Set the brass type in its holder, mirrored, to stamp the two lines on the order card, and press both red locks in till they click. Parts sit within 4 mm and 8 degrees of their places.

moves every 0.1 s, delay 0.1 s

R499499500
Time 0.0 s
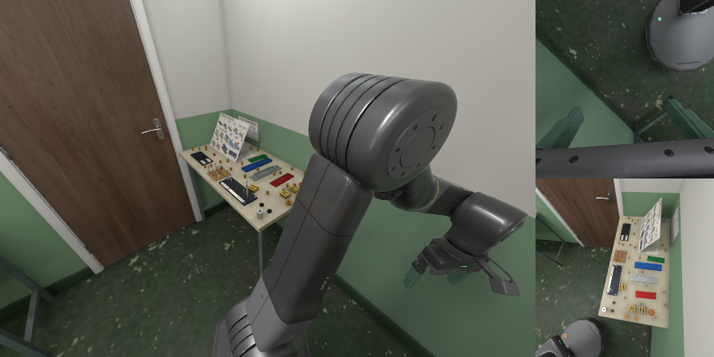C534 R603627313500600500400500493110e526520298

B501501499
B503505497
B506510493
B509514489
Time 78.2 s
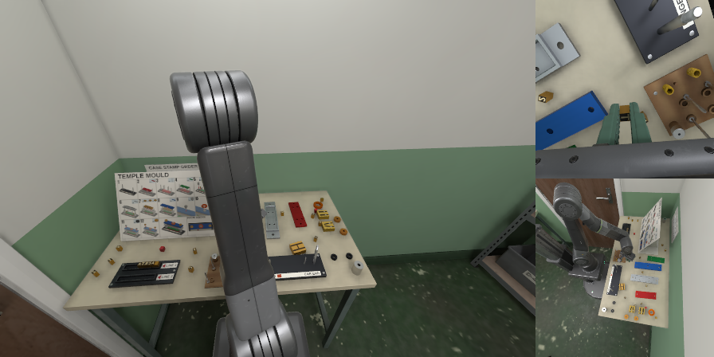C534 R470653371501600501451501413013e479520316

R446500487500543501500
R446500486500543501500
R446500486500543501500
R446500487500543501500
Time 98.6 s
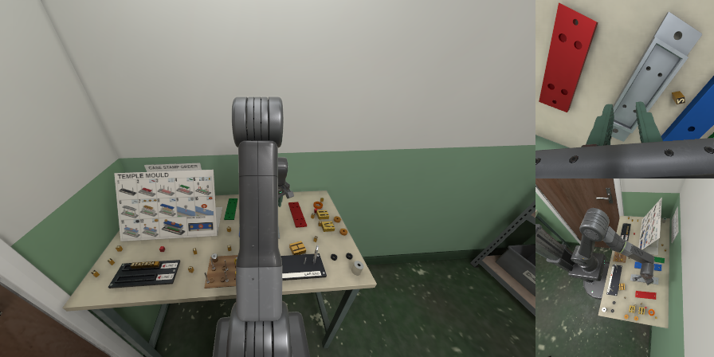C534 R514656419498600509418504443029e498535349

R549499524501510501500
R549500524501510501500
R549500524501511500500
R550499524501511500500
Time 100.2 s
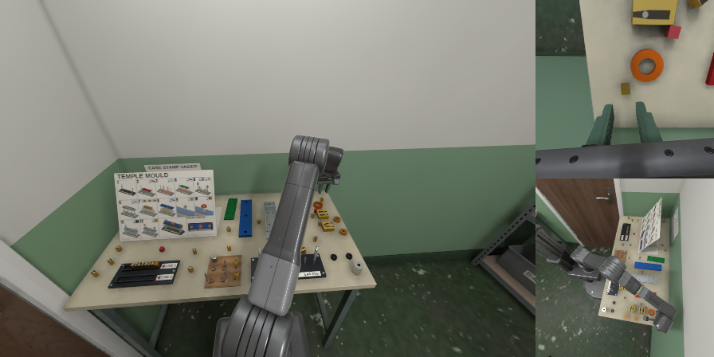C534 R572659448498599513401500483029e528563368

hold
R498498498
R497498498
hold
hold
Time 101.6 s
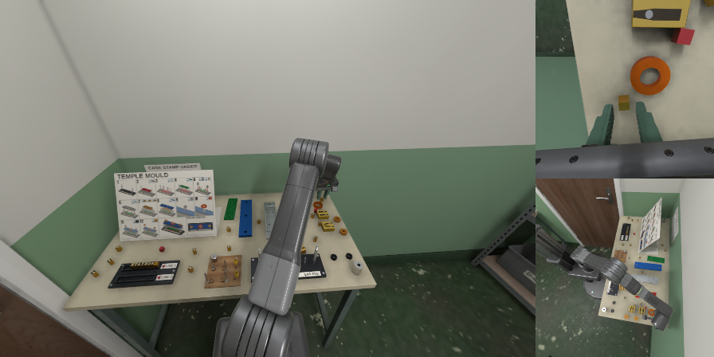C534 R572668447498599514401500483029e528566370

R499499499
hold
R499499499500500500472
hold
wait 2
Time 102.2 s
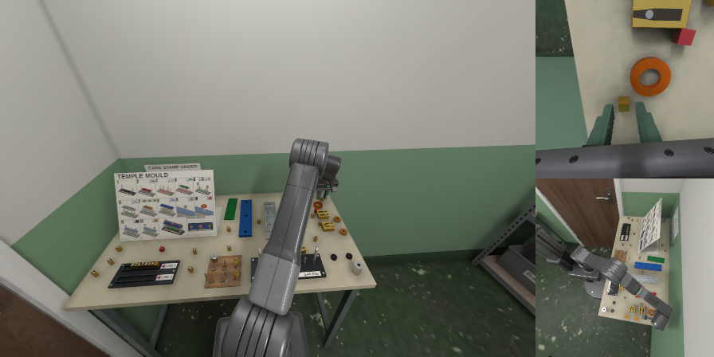C534 R572669447498599514401500483013e528566370

hold
hold
R499497499
R499488499
R497477497500498500500
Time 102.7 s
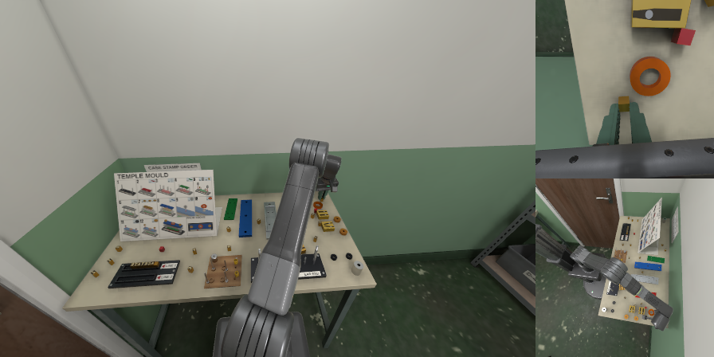C534 R571667447498599514401500483013e528565370

R487467493500495499500
R474464487500492499500
R462473481499490499500
R454487476499490500500
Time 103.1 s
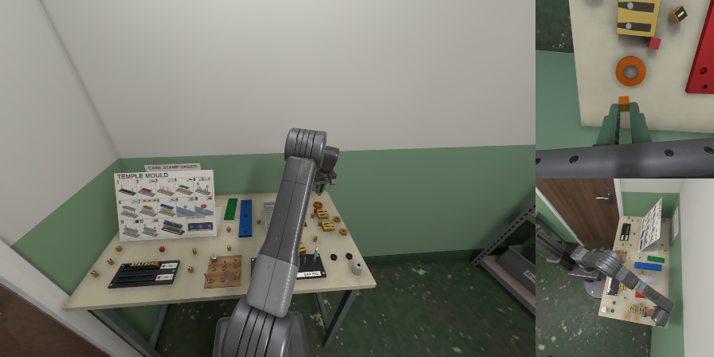C534 R562654442497599513404501472013e521553363

R450496476499490500500
R450498475499490500500
R450499475499490500500
R450499474499490500500
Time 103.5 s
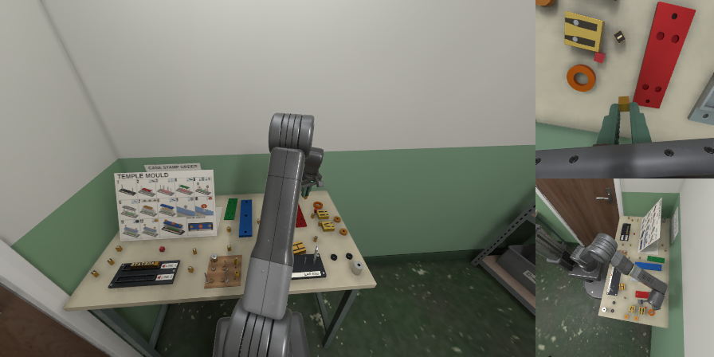C534 R540653432496599512409501458013e511542355

R449499474499490500500
R449499475499490500500
R450499475499490500500
R450499475500490500500
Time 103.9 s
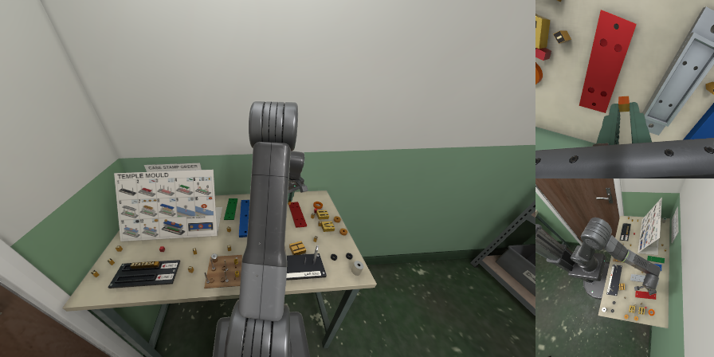C534 R518653421495599510417501445013e500535348

R450499475500490500500
R450499475499490500500
R450499475499489501500
R450499475500489501500
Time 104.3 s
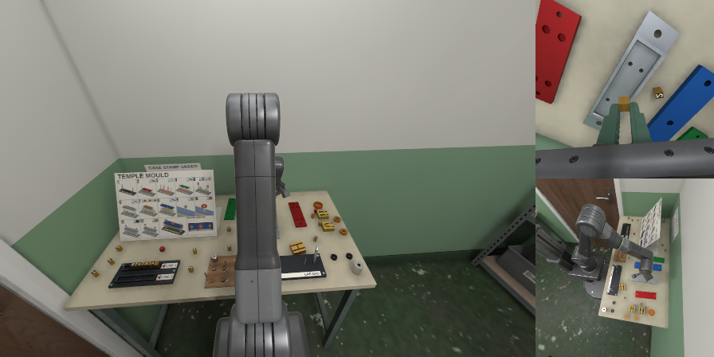C534 R497653411494599508426501433013e490530340

R451499475500490500500
R451500475499490500500
R451500475499490501500
R450499475500490501500
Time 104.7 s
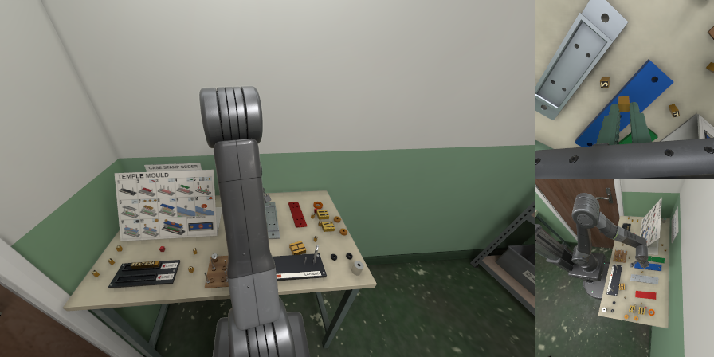C534 R475653400492600507437500422013e481527333

R450499475500490501500
R451499474500490501500
R451499475500490501500
R451499475500490501500
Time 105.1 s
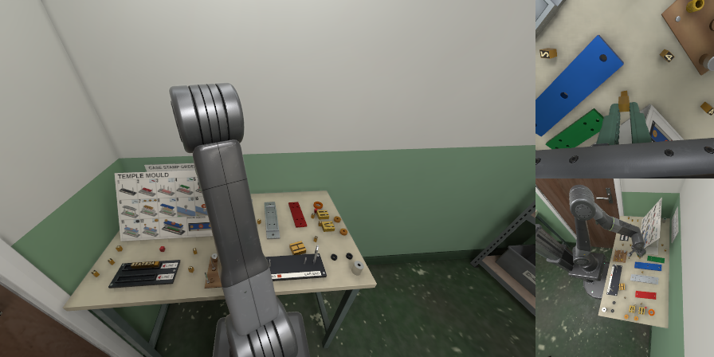C534 R454653389491599506450501413013e473525326

R451499475499490501500
R451499475499490501500
R451499475500490501500
R451499476500490501500
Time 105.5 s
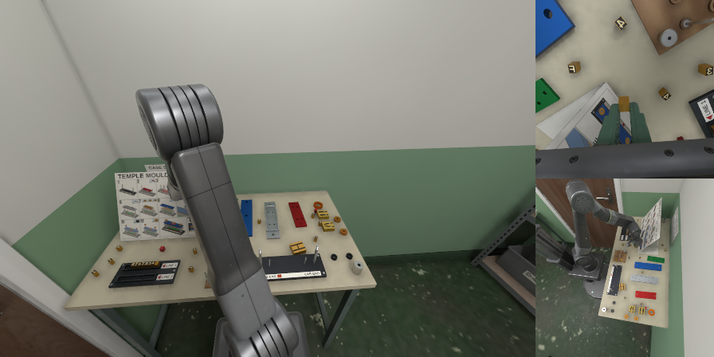C534 R432653379490599504464500407013e464525321

R451499476500490501500
R451500475500490501500
R451500475500490501500
R451499475500490501500
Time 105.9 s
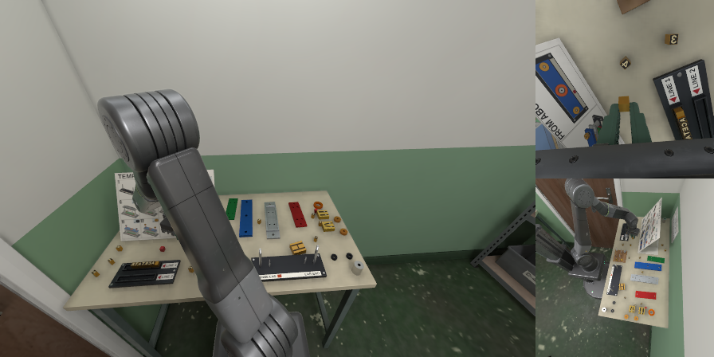C534 R410653368489599503478500402013e455527316

R451499476500490502500
R451499475500490502500
R451499475500490501500
R452500476500490501500
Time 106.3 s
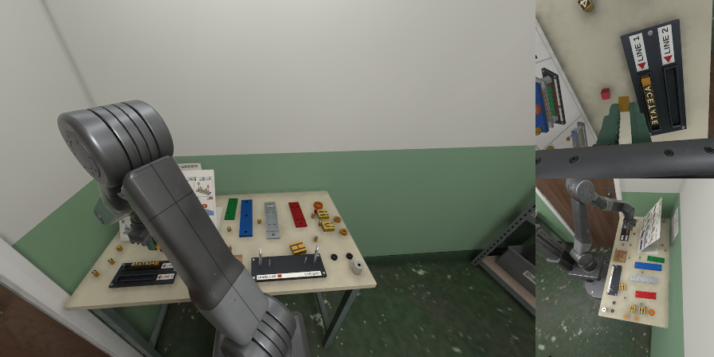C534 R388653358488599501493500400013e445530312

R456503478500490501500
R462506480500491501500
R475510487500494501500
R487512493500497501500
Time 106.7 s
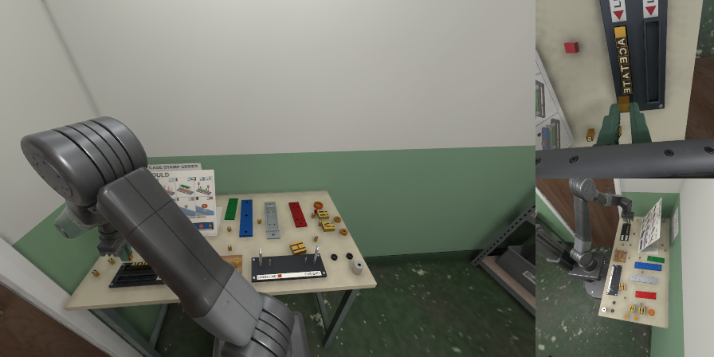C534 R372656350487599500506500400013e436535310

R496508498
hold
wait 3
R502499500
R503499500
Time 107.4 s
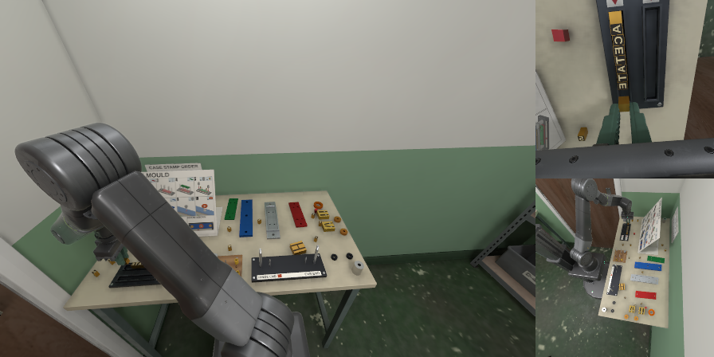C534 R371658349486599499507500400013e434537310

hold
R502500500
hold
hold
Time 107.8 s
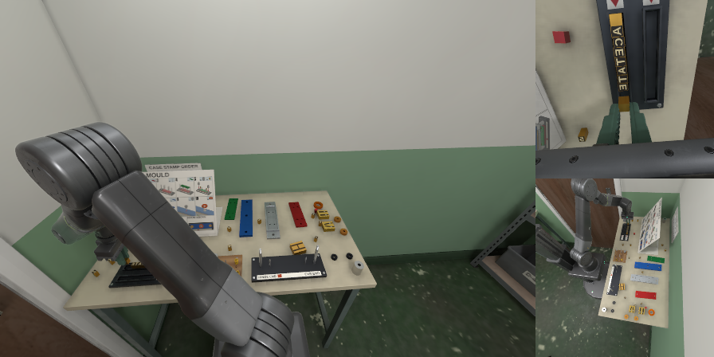C534 R371658349486599500507500400013e435537310

R501505500
R501511500500499501500
R501512500
R501508499
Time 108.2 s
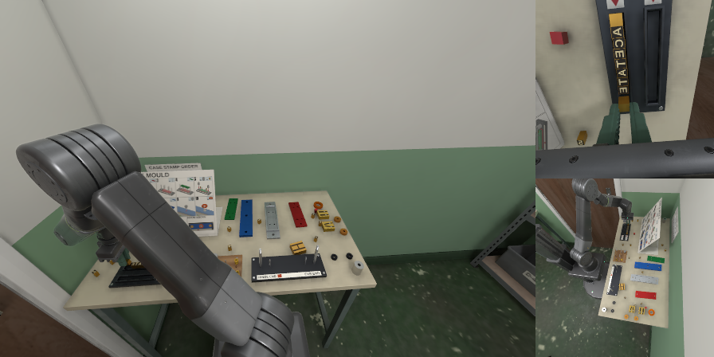C534 R372662349486599499507500400013e433538311

R501507499
R501506499
R502506500
R503505500
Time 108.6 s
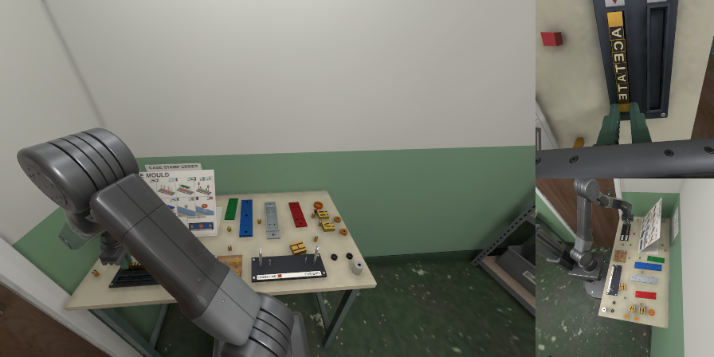C534 R372665349486599499507500400013e431539311

hold
R501500500
hold
hold
R501499500500500500516
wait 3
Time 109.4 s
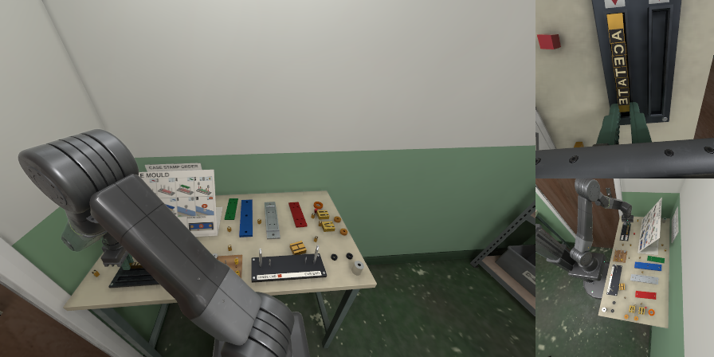C534 R372666349486599499507500400013e431540312

hold
hold
R501495500
R502486500500501501500
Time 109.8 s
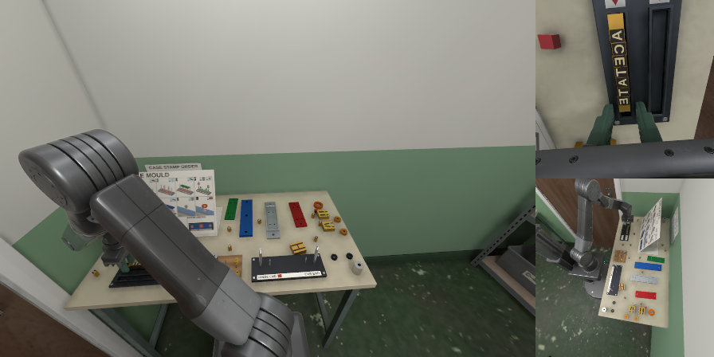C534 R372666349486599499507500400029e431539311

R507480503500508502500
R515479507500517502500
R525483514500527504500
R536488520500535506500
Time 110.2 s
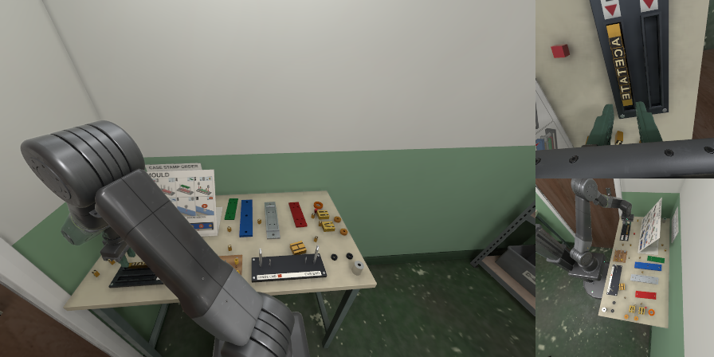C534 R376658352483599502490500401029e440533310

R544494524499540508500
R547497525498541509500
R547499525497541511500
R547499525497541512500
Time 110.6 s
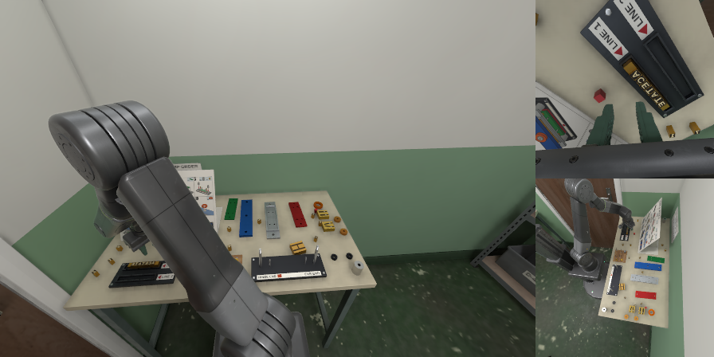C534 R395656362475596512436493424029e451527312

R547499525496541512500
R547498525495540514500
R547498525494539515500
R547498525493539516500
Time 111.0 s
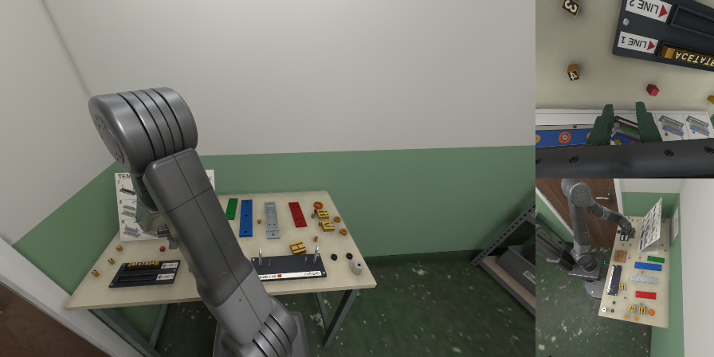C534 R415655373467591524407473475029e462524316

R547499525492538517500
R548499525491537518500
R548499525491537519500
R547499525490536520500
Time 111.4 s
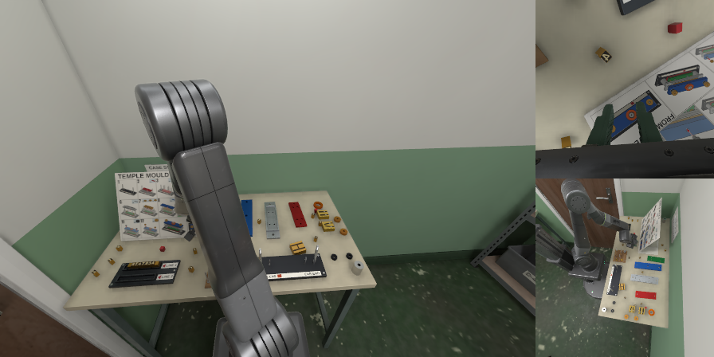C534 R435655384460585534420449531029e474523322

R546498526489535522500
R545498527488534523500
R537498532488534524500
R524498541487533524500
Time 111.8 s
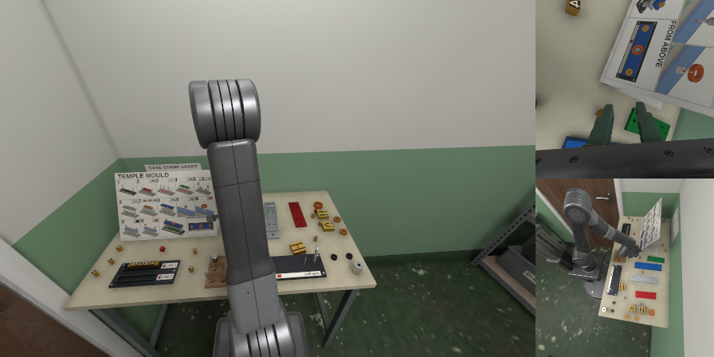C534 R455654396453577543467439572029e487525331

R507498547487531525500
R488498548486530526500
R476498547486529527500
R472499546485528528500
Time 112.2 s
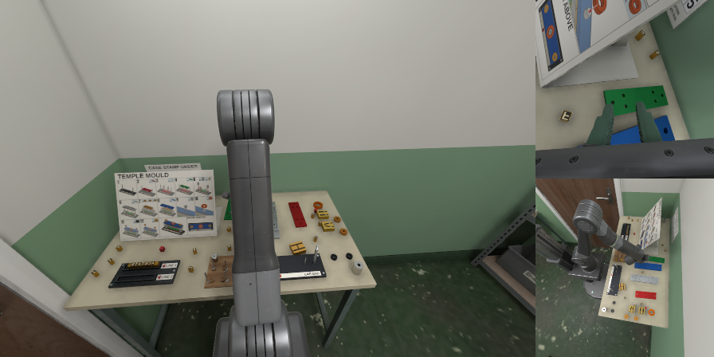C534 R455654416447568552527456586029e488531343

R479503545485527529500
R491509543485525529500
R498513537487521525500
R498513527489516520500
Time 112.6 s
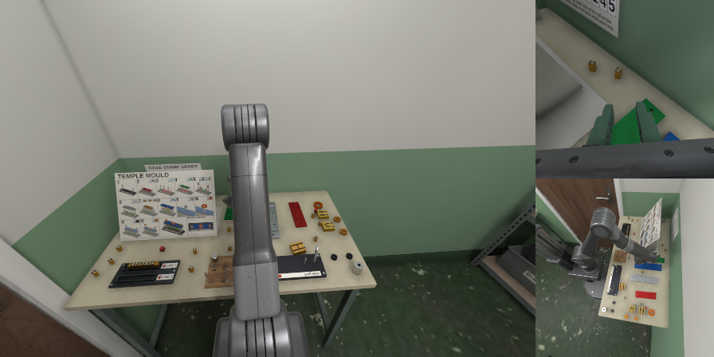C534 R449657436443557559570496572029e488542357

R488510518493510514500
R476507513
R467503510500501501500
R464500507
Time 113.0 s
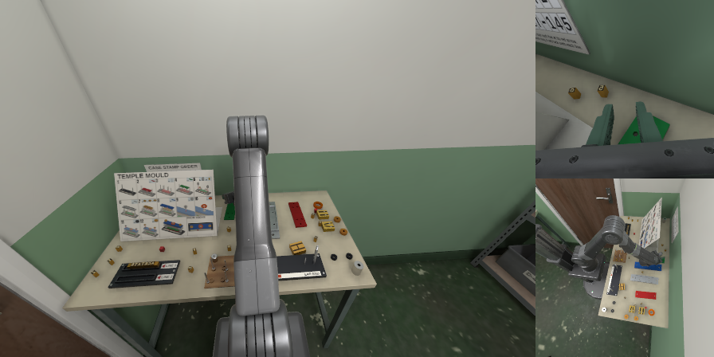C534 R441661444441553561577514562029e484548362

R468500505500500500500
R475499504
R485499502
hold
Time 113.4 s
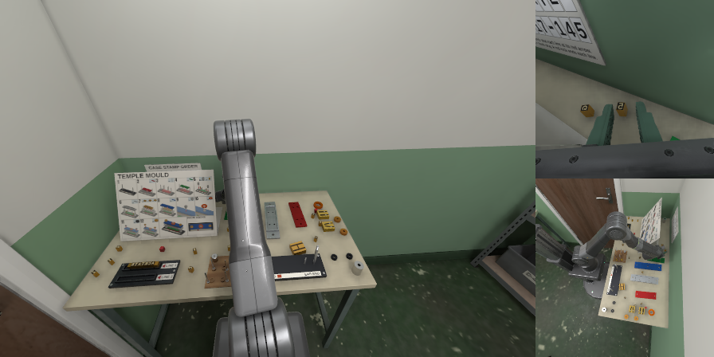C534 R429661446441553561577514562029e477550362

hold
R501499499
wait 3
R500499499
hold
hold
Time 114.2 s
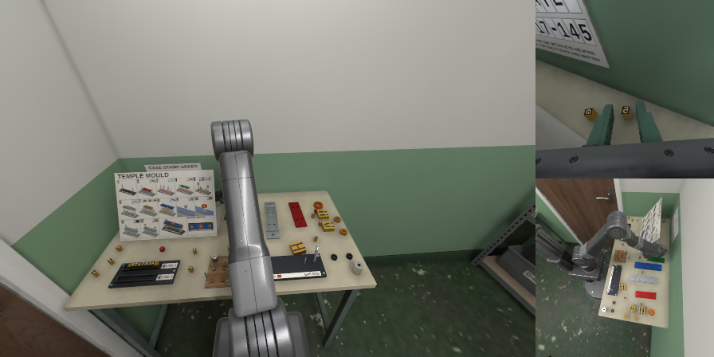C534 R428661447441553561577514562029e477550363

hold
R496506502
R492513506501500501500
R493516506
R496512504
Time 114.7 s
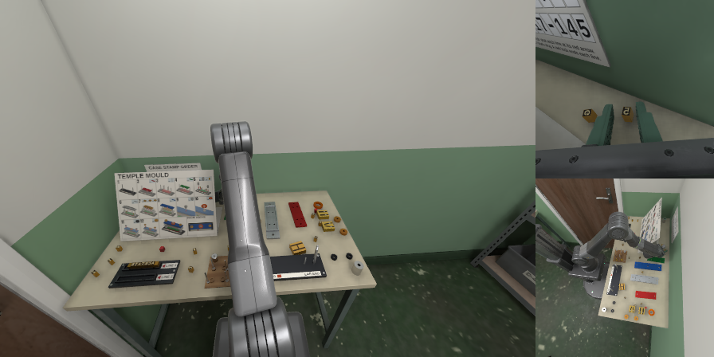C534 R426665448441552562577514562029e476554366

R499506501
R500501499
hold
hold
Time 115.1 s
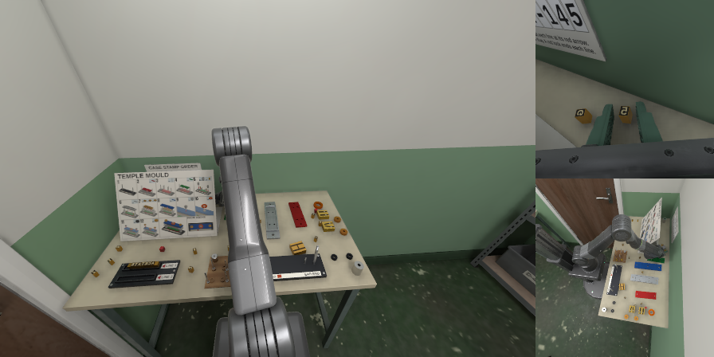C534 R425668449441552562577514562029e475555367

R500500499500500500472
hold
hold
hold
hold
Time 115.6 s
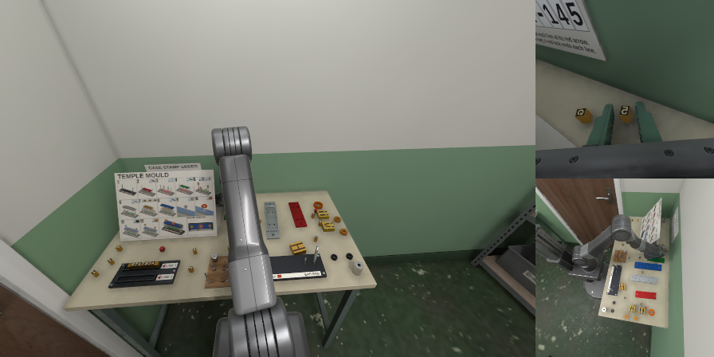C534 R425668449441552562577514562011e475556367

R501499499
R501497499
R504490496
R508483492
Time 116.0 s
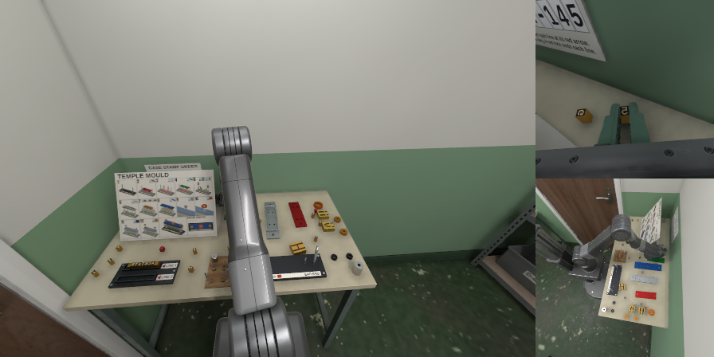C534 R426666448441552562577514562011e476554366

R517483485
R525489478
R529494475
R530497474
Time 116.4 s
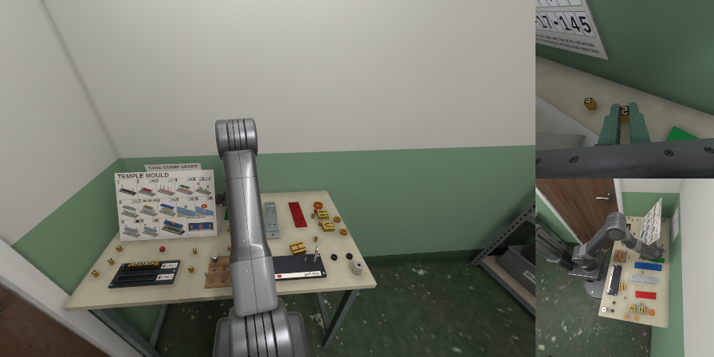C534 R435661440441552562577514562011e482547361

R529499474
R528499474500499500500
R525497473499497499500
R521493472499494498500
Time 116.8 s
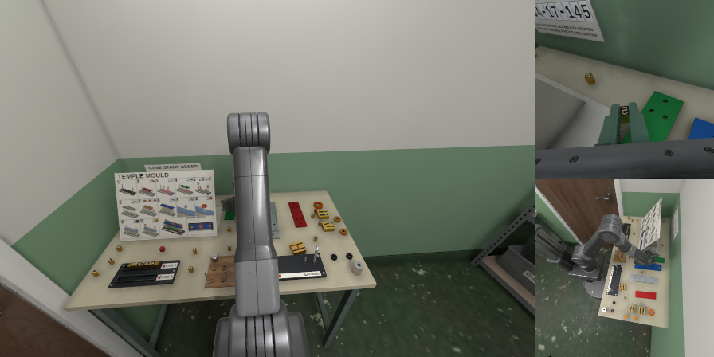C534 R447661429440552561576514563011e490543357

R515487469499489496500
R508482465500485495500
R498479457500481495500
R490480449501478495500
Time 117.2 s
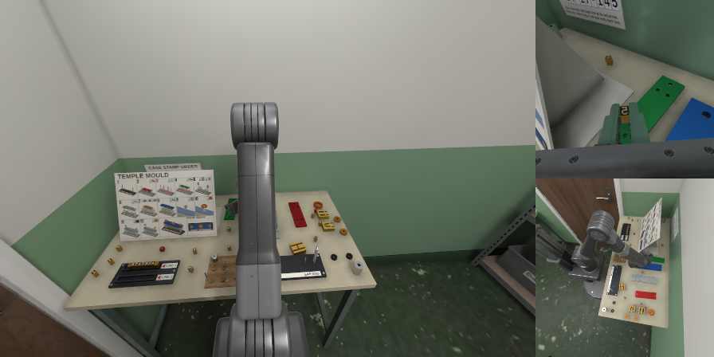C534 R451654414432556547562510578011e492534347

R486486444502476496500
R486494442502475498500
R486504442503475500500
R487514446504476502500
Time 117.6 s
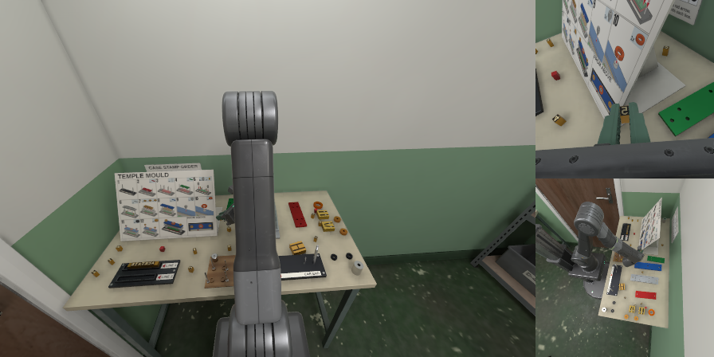C534 R445651390422558523531504595011e491530340

R490526460504478504500
R494533475503482504500
R497530488502488503500
R499521495
